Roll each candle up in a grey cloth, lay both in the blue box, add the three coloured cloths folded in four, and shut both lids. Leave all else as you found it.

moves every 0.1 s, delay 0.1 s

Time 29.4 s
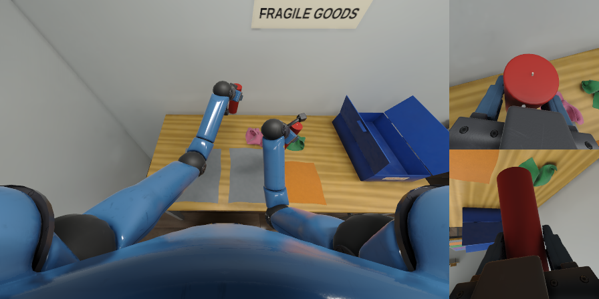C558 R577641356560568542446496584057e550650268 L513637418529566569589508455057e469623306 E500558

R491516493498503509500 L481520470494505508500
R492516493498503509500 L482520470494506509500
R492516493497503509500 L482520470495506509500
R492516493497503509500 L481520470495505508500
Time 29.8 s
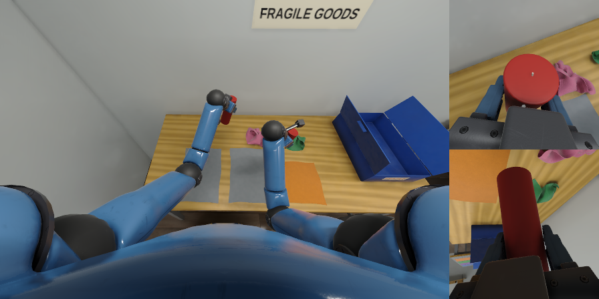C558 R573649353553577536451492587057e551650267 L506646405526575561584514447057e466631299 E500558

R491516493497503509500 L481520470494505508500
R490516493497503509500 L481519470494506509500
R491516493498502509500 L481519470494506509500
R491516493498502509500 L481519471494506508500
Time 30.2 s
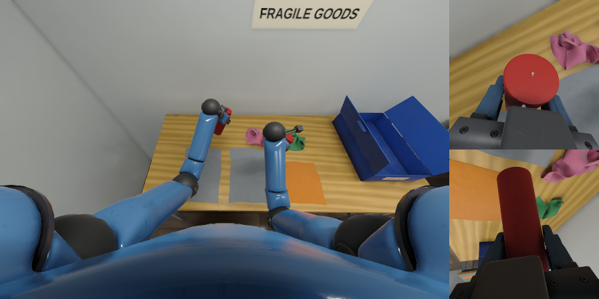C558 R569657351543585530456490589057e551650266 L497655392521583552577519439057e462637291 E500558

R491515493497503509500 L482519472494506508500
R490515494497503510500 L484518474494506509500
R490515493497503510500 L486517476494506510500
R490514493497504510500 L488515478494506510500
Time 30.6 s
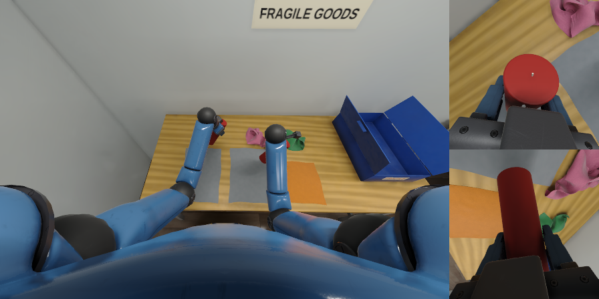C558 R565664348531592525461488591057e552651265 L490664380514589543568523430057e459642285 E500558

R490514493497504510500 L489514480494506510500
R490514493497503511500 L489514481494506509500
R489514493497503511500 L489514480494506509500
R489513493497503511500 L489514480494507510500
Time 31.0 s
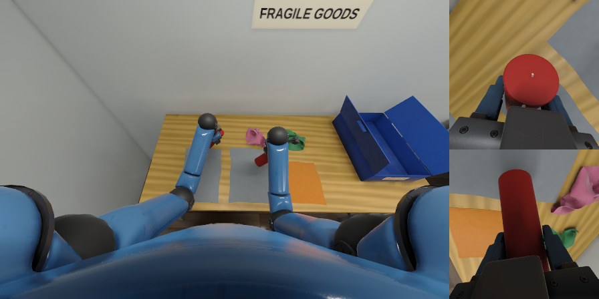C558 R561671346518596519468487594057e553651263 L485671372504594534558525422057e459644281 E500558

R489513493497503511500 L489514480493507510500
R490513493496503510500 L490513481493506510500
R490513493496504510500 L490513481494506510500
R489513493497504511500 L489514481494506510500
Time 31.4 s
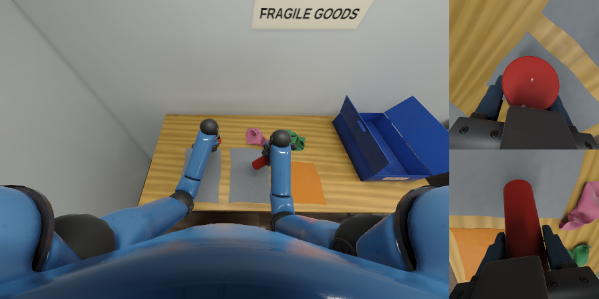C558 R556678343503599514475488596057e554652261 L480677363493597524546525415058e458646277 E500558

R489513493497503511500 L488513480493506509500
R489513493497503510500 L489512480494506509500
R490512494497503510500 L489513481494507510500
R490512494497503511500 L489513482494507510500
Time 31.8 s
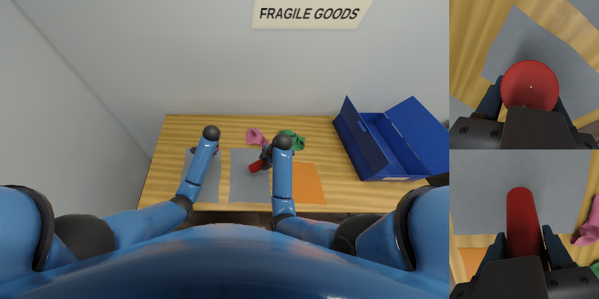C558 R551684340488599509482489598057e554652259 L475684355481597516534522409058e458647273 E500558

R489513494497504511500 L489512482494506510500
R490513493497504511500 L490512481493506510500
R490511493497503510500 L492512482493506510500
R491511494497503510500 L493512484494506510500
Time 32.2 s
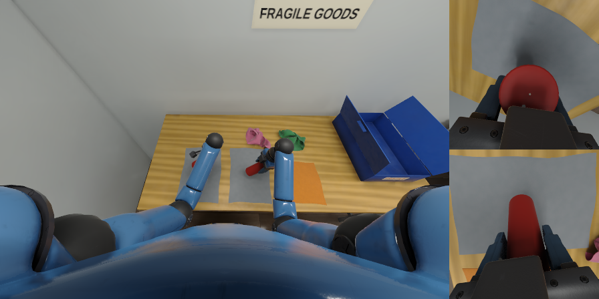C558 R547691338472596505489492599057e555652257 L470690347468594509521517404058e458649269 E500558

R491511495497503511500 L493511484494506509500
R491511495497504511500 L494511485494506509500
R491511494497504510500 L494511486494506510500
R490515493496503510500 L495512486494507510500
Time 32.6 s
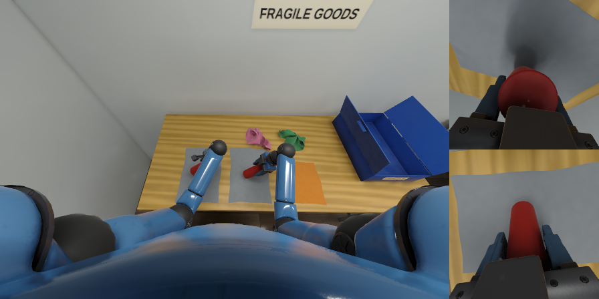C558 R543695336457590503496495600057e556653256 L467696340456590504510510401058e458649267 E500558

R491515495496503509500 L494515486494506508500
R494519497497502507500 L495519489495504506500
R496522497499501505500 L497522493496503504500
R498521498500501503500 L499521496498502502500
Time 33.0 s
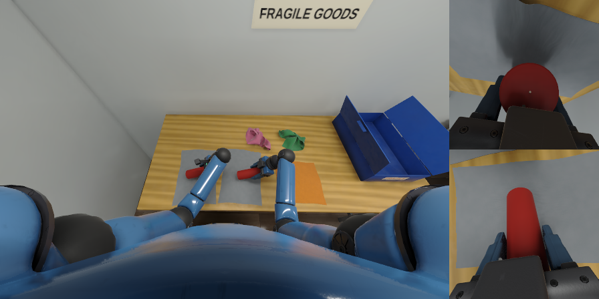C558 R539703334445584500500500600057e556653255 L465703335444583501501502400058e458650265 E500558

R499517499 L500516499
R500509500 L500509500500500500500
hold
hold
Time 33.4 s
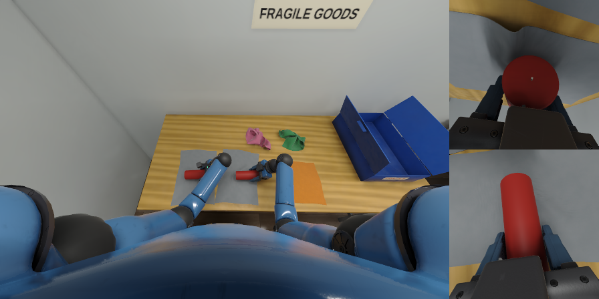C558 R539710333442582501501500600057e556653255 L465710334442582500499500400057e459650265 E500558

hold
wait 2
R500501499 L500501500
R500503499 L500503500
R500504500 L500504499
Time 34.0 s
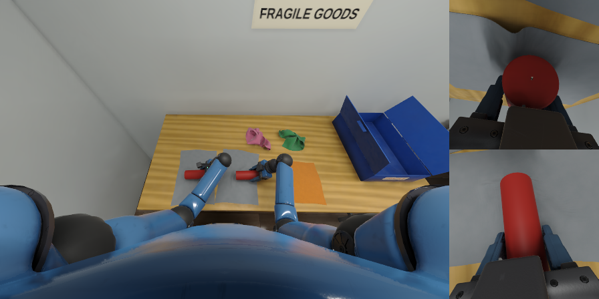C558 R539710333443582501501500600057e556653255 L465710334442582500499500400057e459650265 E500558

R500504500 L500504500
R500503500 L500504500
R500502500 L500503500
R500501500
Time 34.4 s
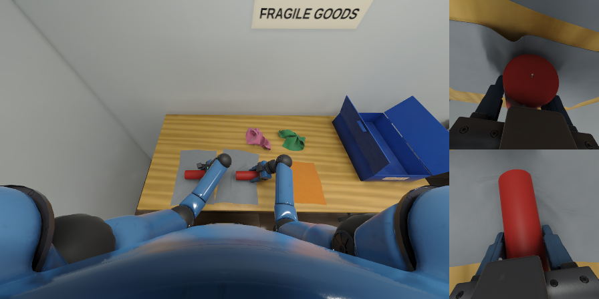C558 R539712333443582501501500600057e556653255 L465712334442582500499500400057e459649266 E500558

hold
hold
R499500500500500500511 L499500499500500500511
hold
L500500500
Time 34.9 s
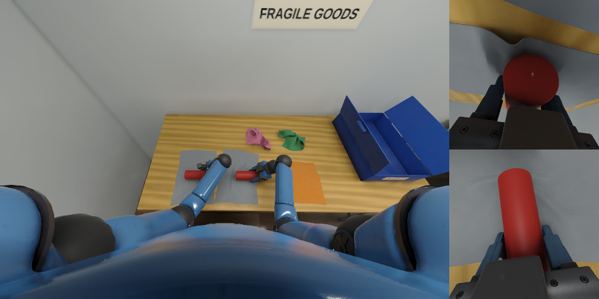C558 R539713333443582501501500600057e556653255 L465713334442582500499500400057e459649266 E500558

hold
hold
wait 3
R500500500 L499500500
hold
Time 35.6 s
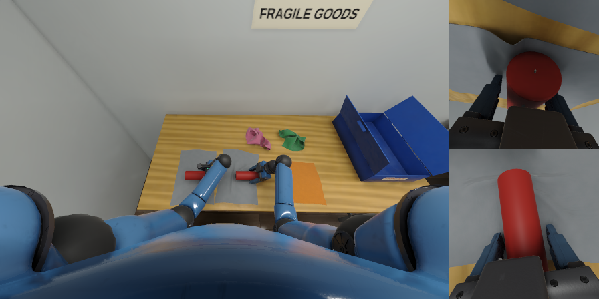C558 R539713333443582501501500600068e556653255 L465713334442582500499500400068e459649266 E500558

hold
R499499500500500497508 L498499499500500496508
R497498500500500493500 L496498499500500493500
R496497500500500490500 L495498498500500490500
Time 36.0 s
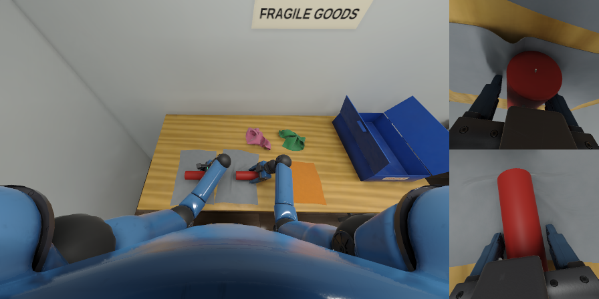C558 R538713333444583501501500600068e556653255 L464713334444583500499500400068e458650265 E500558

R496498499500500488500 L495498498500500488500
R497500499500500487500 L495499498500500487500
R498501500500500487500 L497501499500500487500
R499502500500500487500 L498502500500500487500
